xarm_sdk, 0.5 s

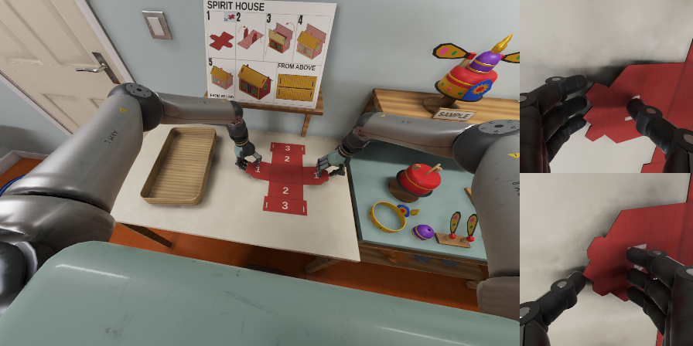R 641 -219 32, -1 20 -98, -4 98 20, 39, tips 0 -30 145, 23 28 146, 0 28 147, -23 28 147. L 632 142 32, 0 -20 -98, 3 -98 20, 40, tips 0 30 145, 23 -27 146, 0 -27 146, -23 -28 147. Base. Camera 128 12 702, 56 9 -82, 16 -99 0
right.set_servo_cartesian([641.2, -218.6, 31.6, 168.2, -0.1, -177.9])
right.set_gripper_position(266)
right.move_thumb(0.0, -29.5, 144.7)
right.move_index(23.0, 27.7, 146.5)
right.move_middle(0.0, 27.6, 147.0)
right.move_ring(-23.0, 27.8, 147.0)
left.set_servo_cartesian([631.7, 141.7, 31.6, 168.7, 0.3, 1.9])
left.set_gripper_position(267)
left.move_thumb(0.0, 30.0, 144.8)
left.move_index(23.0, -27.3, 146.3)
left.move_middle(0.0, -27.3, 146.2)
left.move_ring(-23.0, -27.5, 146.6)
base.move(0.0, 0.0, 0.0)

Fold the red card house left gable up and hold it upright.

right.set_servo_cartesian([639.5, -201.4, 40.7, 174.8, 0.0, -177.9])
right.set_gripper_position(263)
right.move_thumb(0.0, -29.7, 144.7)
right.move_index(23.0, 27.7, 146.7)
right.move_middle(0.0, 28.1, 146.7)
right.move_ring(-23.0, 28.4, 147.1)
left.set_servo_cartesian([631.8, 135.3, 40.2, 175.3, 0.3, 2.0])
left.set_gripper_position(261)
left.move_thumb(0.0, 30.0, 144.9)
left.move_index(23.0, -27.5, 146.3)
left.move_ring(-23.0, -27.6, 146.7)
base.move(0.1, 0.2, 0.0)
